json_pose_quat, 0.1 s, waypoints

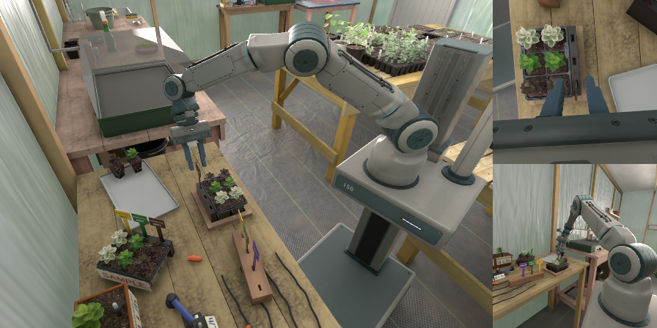R 519 -383 146, 13 43 -89, 96 -29 1, 27. Camera 861 200 682, -53 -57 -63, -74 67 1
{"arm": {"position": [0.519, -0.383, 0.146], "rotation": [0.135, -0.781, -0.581, -0.186], "gripper": 0.027}}

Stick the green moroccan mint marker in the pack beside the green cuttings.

{"arm": {"position": [0.523, -0.319, 0.176], "rotation": [0.139, -0.781, -0.580, -0.184]}}
